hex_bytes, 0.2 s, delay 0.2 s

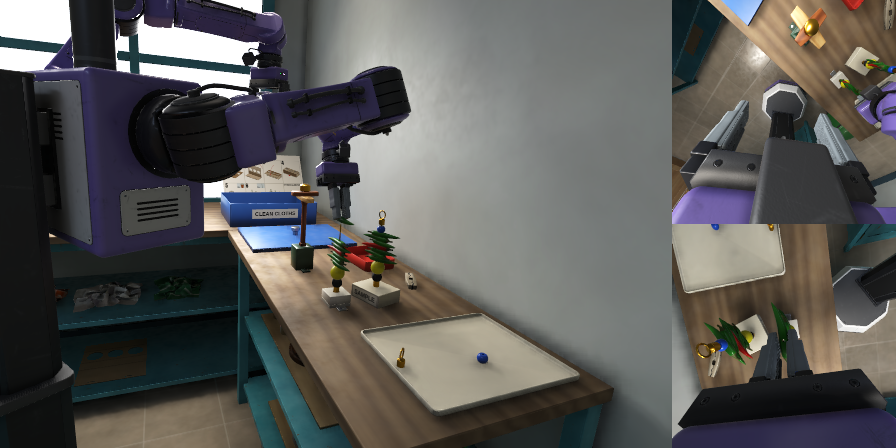R 25 199 954, 15 93 -34, -92 0 -40, 14. L -183 -18 1119, 0 100 0, 81 0 -58, 94. Base. Camera 426, 1 23 97, 100 -6 0

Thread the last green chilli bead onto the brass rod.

7ED80782E800800800E87800800800800800800000800800800
